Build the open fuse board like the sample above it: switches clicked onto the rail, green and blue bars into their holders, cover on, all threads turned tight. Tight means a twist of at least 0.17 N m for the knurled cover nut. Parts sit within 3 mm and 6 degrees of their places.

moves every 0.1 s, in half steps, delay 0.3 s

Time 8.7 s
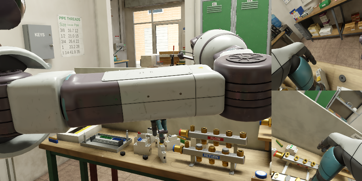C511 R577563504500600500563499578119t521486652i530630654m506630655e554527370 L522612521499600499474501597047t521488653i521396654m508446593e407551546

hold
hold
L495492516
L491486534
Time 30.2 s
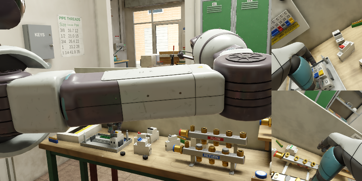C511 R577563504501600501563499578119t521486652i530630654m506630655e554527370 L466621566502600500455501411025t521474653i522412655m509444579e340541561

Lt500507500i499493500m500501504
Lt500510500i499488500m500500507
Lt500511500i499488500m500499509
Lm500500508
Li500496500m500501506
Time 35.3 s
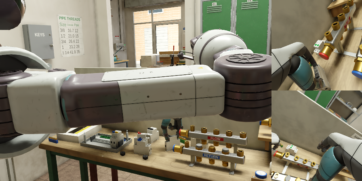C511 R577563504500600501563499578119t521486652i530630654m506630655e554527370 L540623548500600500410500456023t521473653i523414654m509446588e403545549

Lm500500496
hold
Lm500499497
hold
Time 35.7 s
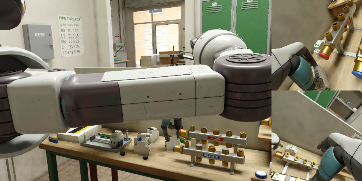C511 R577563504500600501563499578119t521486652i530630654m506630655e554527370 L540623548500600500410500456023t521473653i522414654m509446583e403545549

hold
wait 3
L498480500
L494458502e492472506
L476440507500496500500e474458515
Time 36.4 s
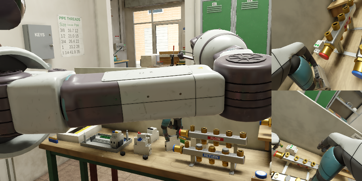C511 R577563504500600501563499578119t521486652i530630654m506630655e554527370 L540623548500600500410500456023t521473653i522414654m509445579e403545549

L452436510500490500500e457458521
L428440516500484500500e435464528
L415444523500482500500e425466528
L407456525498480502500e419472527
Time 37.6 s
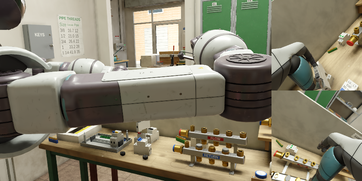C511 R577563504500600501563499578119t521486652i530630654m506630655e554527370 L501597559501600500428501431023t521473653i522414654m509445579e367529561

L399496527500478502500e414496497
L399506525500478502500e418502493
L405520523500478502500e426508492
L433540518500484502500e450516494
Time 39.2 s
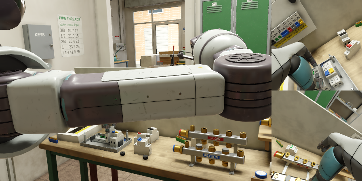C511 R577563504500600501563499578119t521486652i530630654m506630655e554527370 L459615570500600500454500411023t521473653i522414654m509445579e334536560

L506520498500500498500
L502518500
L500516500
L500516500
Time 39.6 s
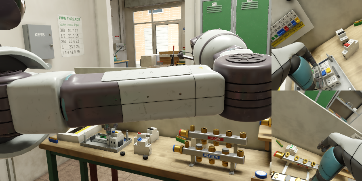C511 R577563504500600501563499578119t521486652i530630654m506630655e554527370 L461618569500600500454500411023t521473653i522414654m509445579e336538561

L500524500
L500530500
L500534500
L498534500498500502500
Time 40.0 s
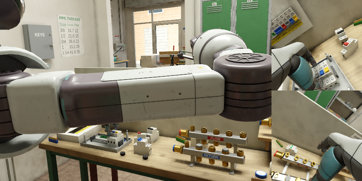C511 R577563504501600501563499578119t521486652i530630654m506630655e554527370 L462620569501600500453501411023t521473653i522414654m509445579e336539561

L498530500
L498520500e502500500
L498508500e500494500
L498498498e500492500
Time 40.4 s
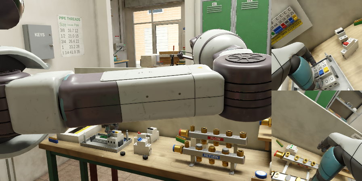C511 R576563504501600501563499578119t521486652i530630654m506630655e554527370 L462621569502600500454501411023t521473653i522414654m509445579e336540560

L498490498
hold
hold
L498490498
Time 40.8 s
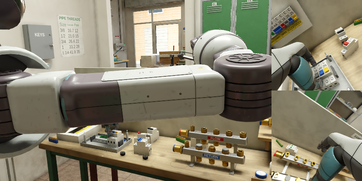C511 R577564504500600500563499577119t521486652i530630654m506630655e554527370 L462621569501600500454500411023t521473653i522414654m509445579e336539561

hold
L500492500t502483497i503518496m500499499
L500496500t501494499i501506499m500500499
L498498498t500500499i500499500m500501500
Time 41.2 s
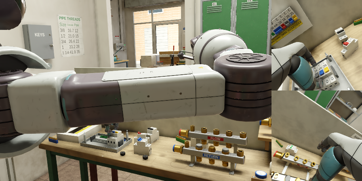C511 R577563504500600501563499578119t521486652i530630654m506630655e554527370 L462621569501600500453500411023t521473653i522413655m509445579e336539561

L498500498t500500499m500501501
Lt500501500i499500500
Li500500499
Lt500503500i500498499
Lt500506500i499493500m500500504
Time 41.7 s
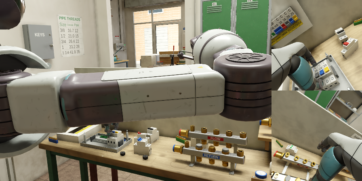C511 R577563504500600501563499578119t521486652i530630654m506630655e554527370 L461620569501600500454500411026t521474653i522411655m509445579e336539561

L500500500t500508500i499489500m500500507
Lt500510500i499489500m500501509
Lt500509500i500491500m500500508
Lm500500506
hold
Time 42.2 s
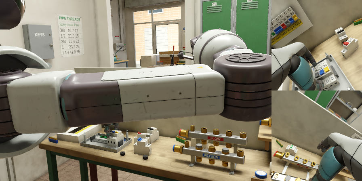C511 R577563504500600501563499578119t521486652i530630654m506630655e554527370 L461621569501600500454500411034t521480653i521404655m509446583e336539561

L500496500
L500476500m500500501
L502458498500502500500
L516456495500514500500
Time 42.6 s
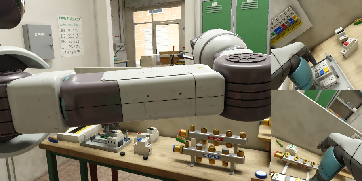C511 R577563504500600501563499578119t521486652i530630654m506630655e554527370 L461621569501600500454500411047t521488653i521396655m509446592e336539561

L528466493500528500500e504478502
L538476495500536500500e508480502
L540484493500538500500e512486502
L542490493500538500500
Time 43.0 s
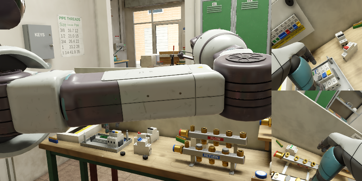C511 R577563504500600501563499578119t521486652i530630654m506630655e554527370 L463614568501600500450500413048t521489653i521396655m509446593e336536561

L540494493500538500500
L540494493498538500500
L542496491498538498500
L542498491500538498500e524492501
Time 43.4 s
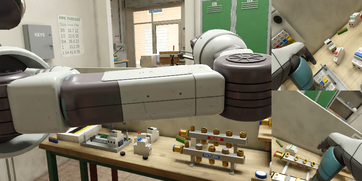C511 R577563504501600501563499578119t521486652i530630654m506630655e554527370 L470610567500600500431500427048t521489653i521396655m509446593e338533561

L540500493500538498500
L542500493500538500500
L540504491498538500500
L542502493498538500500
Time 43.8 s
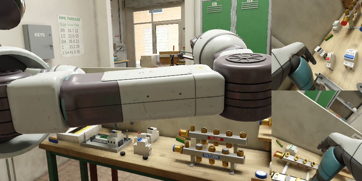C511 R577563504500600500563499578119t521486652i530630654m506630655e554527370 L480609565500600499412500453048t521489653i521396655m509446593e343532561

L542502493500538498500
L540506493500538498500
L538510491500538500500e544514501
L538510493500536500500e546518499
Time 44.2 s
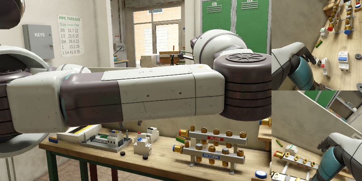C511 R577563504500600501563499578119t521486652i530630654m506630655e554527370 L489609563500600499402499479048t521489653i521396655m509446593e351532562

L536512493500532500500e542524497
L528514495500524498500e532524495
L514522496500516500500e522522497
L506514500500508500500e512512500
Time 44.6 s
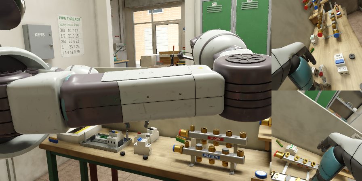C511 R577564504500600500563499578119t521486652i530630654m506630655e554527370 L497611561500600499400500506048t521489653i521396655m509446593e360535562

hold
hold
hold
L500512500t500497500i500502500
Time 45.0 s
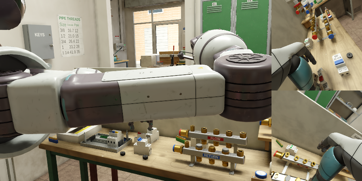C511 R577564504500600500563499578119t521486652i530630654m506630655e554527370 L501614561500600499402500519048t521489653i521396655m509446593e365539561

L500522500t500494500i500505500
L500530500
L500528502t500495500i500505500
L500526502t500496500i500505500
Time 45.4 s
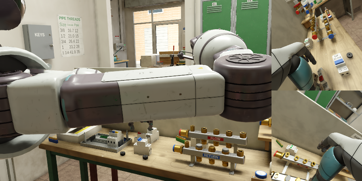C511 R577563504500600501563499578119t521486652i530630654m506630655e554527370 L501615561500600499402500519047t521488653i521396655m509446593e365540561

L500522500t500496500i500505500
L500512500t500496500i500505500
Lt500496500i500505500
Li500505500
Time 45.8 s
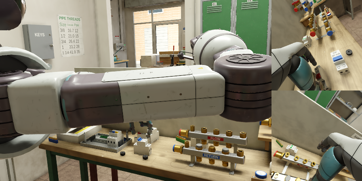C511 R577563504500600501563499578119t521486652i530630654m506630655e554527370 L501621561500600499402500519038t521482653i521402655m509446593e366543561

Lt500497500i500505500
Lt500496500i500505500
Li500505500
Lt501496500i501505500
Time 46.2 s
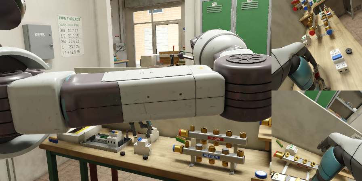C511 R577563504500600501563499578119t521486652i530630654m506630655e554527370 L501622561500600499402500519030t521478653i522408655m509446593e366544561

Li501505499
Lt501487498i502513497m500500497
Lt502479495i503521494m500501496
Lt502476494i503522494
Lt502476495i503523494m500500496
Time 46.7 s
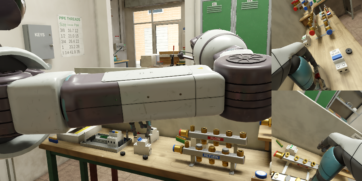C511 R577563504500600501563499578119t521486652i530630654m506630655e554527370 L501622561500600499402500519025t521475653i523413655m509446593e366544561

Lm500500496
Lm500500496
Lm500500496
hold
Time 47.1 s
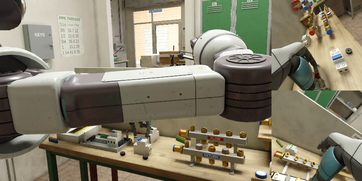C511 R577563504500600501563499578119t521486652i530630654m506630655e554527370 L501622561500600499402500519023t521473653i522414654m509446587e366544561

Lm500500496
hold
hold
L500480500500498500500m500499498
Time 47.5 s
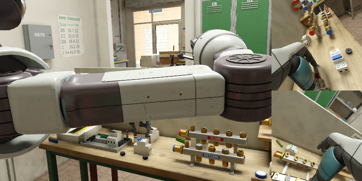C511 R577563504500600501563499578119t521486652i530630654m506630655e554527370 L501622561500600499402500519023t521473653i522414655m509446583e366544561

L496458500500496500500e492470502
L484438503500486500500e476452505
L468432507500476500500m500499499e458446505
L456440509500468500500
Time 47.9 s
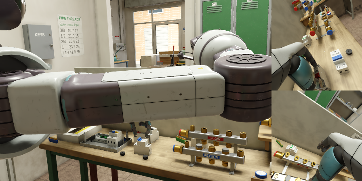C511 R577563504500600501563499578119t521486652i530630654m506630655e554527370 L501621561500600499402500519023t521473653i522414655m509446580e366543561

L454448511500464500500
L454460509500464500500
L454466509500464500500
L454470511500462502500e454470497
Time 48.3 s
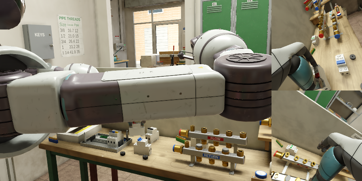C511 R577563504500600501563499578119t521486652i530630654m506630655e554527370 L494607563500600499400500500023t521473653i522414655m509445579e358533562

L452474512500462502500e458474497
L454476509500462500500e458480495
L452482510500462500500e460488495
L454478511500462500500e464488495
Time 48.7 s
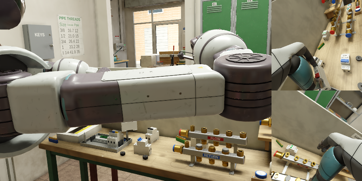C511 R577563504500600501563499578119t521486652i530630654m506630655e554527370 L484600565500600499404500473023t521473653i522414655m509445578e347526562

L452488512498462502500e468494497
L454486511500462500500e470492495
L454488509500464500500
L454490509500464502500
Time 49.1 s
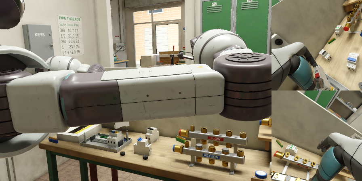C511 R577563504500600501563499578119t521486652i530630654m506630655e554527370 L475596567501600499413500450023t521473653i522414655m509445578e338523561

L452502510500462502500
L454506509500462502500
L456516511500464502500
L466538507500474502500e496510500
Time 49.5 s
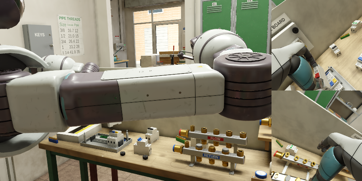C511 R577563504500600501563499578119t521486652i530630654m506630655e554527370 L464594569501600499433500426023t521473653i522414655m509445578e331522560

L478558505500482502500e502518502
L490568502e508526504
L500566502e510526504
L500562500e510524504
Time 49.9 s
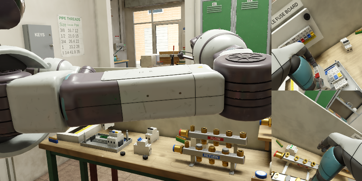C511 R577563504500600501563499578119t521486652i530630654m506630655e554527370 L456600571501600499451499413023t521473653i522414655m509445578e328524559

L502540500
L500524498
hold
hold
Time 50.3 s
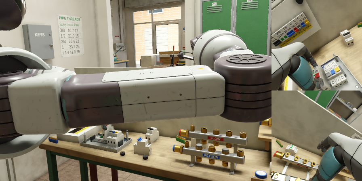C511 R577563504500600501563499578119t521486652i530630654m506630655e554527370 L455613572500600499453499412023t521473653i522414655m509445578e330529560

hold
L506510500500498500500
L512520498500496500500
L512524498
